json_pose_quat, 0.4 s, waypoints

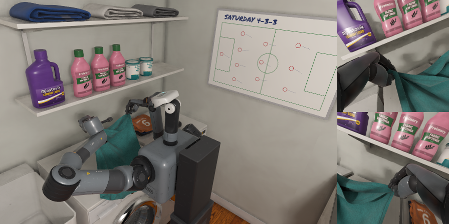R 500 -146 342, 36 34 -87, 93 -1 38, 0, tips 15 53 118, 24 53 124, 6 58 126, -13 50 121. L 495 124 345, 35 -35 -87, -92 3 -38, 0, tips 14 -50 118, 25 -59 125, 6 -57 123, -13 -53 121. Base. Camera -490 715 1013, 55 -70 -45, -77 -64 6
{"right": {"position": [0.500, -0.146, 0.342], "rotation": [0.014, 0.664, 0.703, 0.255], "gripper": 0.000, "thumb": [0.015, 0.053, 0.118], "index": [0.024, 0.053, 0.124], "middle": [0.006, 0.058, 0.126], "ring": [-0.013, 0.050, 0.121]}, "left": {"position": [0.495, 0.124, 0.345], "rotation": [0.012, -0.649, 0.716, -0.256], "gripper": 0.000, "thumb": [0.014, -0.050, 0.118], "index": [0.025, -0.059, 0.125], "middle": [0.006, -0.057, 0.123], "ring": [-0.013, -0.053, 0.121]}, "base": [0.000, 0.000, 0.000]}

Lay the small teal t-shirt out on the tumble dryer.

{"right": {"position": [0.529, -0.103, 0.335], "rotation": [0.013, 0.664, 0.703, 0.255], "thumb": [0.021, 0.072, 0.106], "index": [0.023, 0.036, 0.115], "middle": [0.006, 0.044, 0.119]}, "left": {"position": [0.495, 0.124, 0.346], "thumb": [0.021, -0.071, 0.106], "index": [0.023, -0.038, 0.115], "middle": [0.006, -0.049, 0.120]}}
